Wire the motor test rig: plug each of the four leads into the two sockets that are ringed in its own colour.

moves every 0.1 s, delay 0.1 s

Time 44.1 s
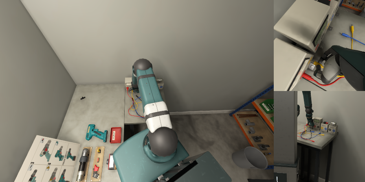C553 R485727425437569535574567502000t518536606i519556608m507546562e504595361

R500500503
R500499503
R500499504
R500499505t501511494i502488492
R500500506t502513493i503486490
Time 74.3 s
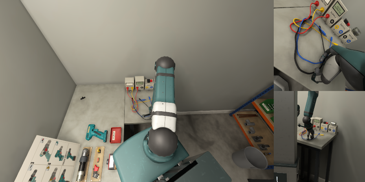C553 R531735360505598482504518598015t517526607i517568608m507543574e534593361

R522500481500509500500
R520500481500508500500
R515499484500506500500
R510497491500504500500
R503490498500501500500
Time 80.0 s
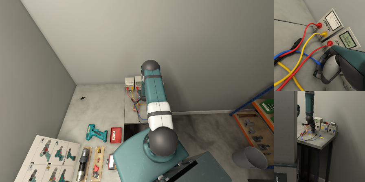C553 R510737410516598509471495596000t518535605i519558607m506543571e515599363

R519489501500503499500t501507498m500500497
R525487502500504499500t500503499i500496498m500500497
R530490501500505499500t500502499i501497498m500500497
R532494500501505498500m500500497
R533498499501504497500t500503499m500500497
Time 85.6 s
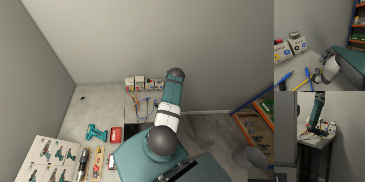C553 R550728391467567566589498546017t517524606i517570608m507543574e549609360

R481505517505499506500
R481509517504499506500
R484513514504499505500
R490513509502499503500
R495512503501500502500
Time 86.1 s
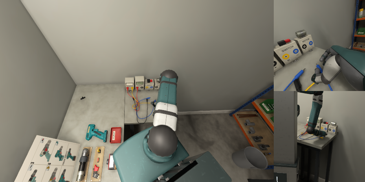C553 R541732399460559570588502548017t517524606i517570608m507543574e542615362

R499510500
R500508500500500500500
R500505500
hold
R500503500
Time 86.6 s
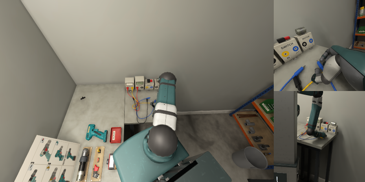C553 R541735399460559570588502548017t517524606i517570608m506543574e541619362

Rm500501501
Rt500499500
hold
Rt500505500i500495500
Rt500505500m500501501
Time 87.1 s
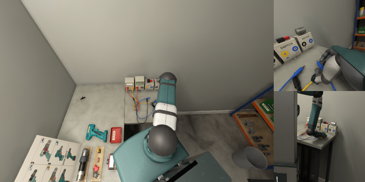C553 R541735399460559570588502548017t517524606i517569608m506543574e542619362

Ri500495500
Ri501495500
Rt500502500i501495500
Rt500502500i501495500
Rt500504500i500495500
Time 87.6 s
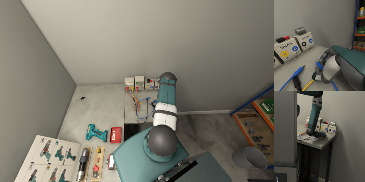C553 R541735399460559570588502548009t517528607i518562608m506543573e542619362

R498498499t500502499i500497499m500501500
R498494496t501505498i501495497m500501498
R499489488500500500500t500506497i501494496m500500497
R500488480500500498500t500503499i500497499m500500497
R501491473499499495500t500501500i500499500m500500497
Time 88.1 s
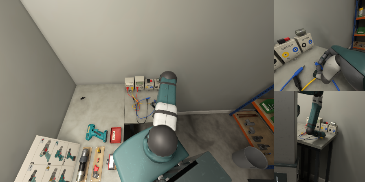C553 R541732396460559570588502548000t518535604i519555605m506543571e542617362

R501496469497498494500t500500502i500500502m500500504
R501500468495498494500t500503502i500497502
R501502468493498494500t500504501m500500504
R501503477495499496500t500504500i500496500
R500502489t500504500
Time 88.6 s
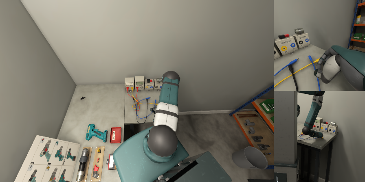C553 R542731380465568564586497550000t518538606i519553608m506543574e545616361

Rt500504500
Rt500504500i500499500
R500499500t500500499i500499499
R503495503499502503500t500497499i500502499
R508489509498505506500t500491501i499508500
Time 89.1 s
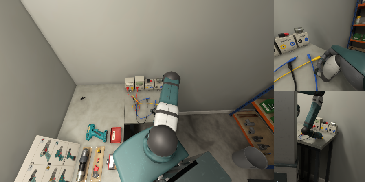C553 R542732378465569564587497550000t518540607i519552608m506543574e546617361

R515487518496510513500t500489500i499513500
R521488524495514518500t500490501i499512500
R520491523495514517500i499507500
R516494518496511512500t500498500
R509497510497506506500
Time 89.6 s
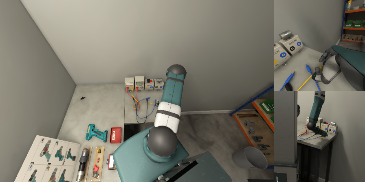C553 R550726388462564566592522532012t518528607i518566608m506543574e549603359

hold
hold
R500501499500500500500
hold
R499500501
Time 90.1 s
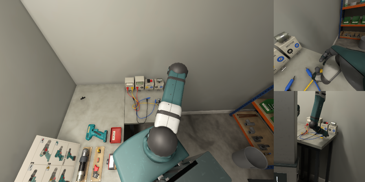C553 R551726390462564566592526528012t518528607i517566608m506543574e550600358

R495501505500498500500
R490502511500497500500
R485504516500495500500
R482506520500494500500
R484511517500495500500
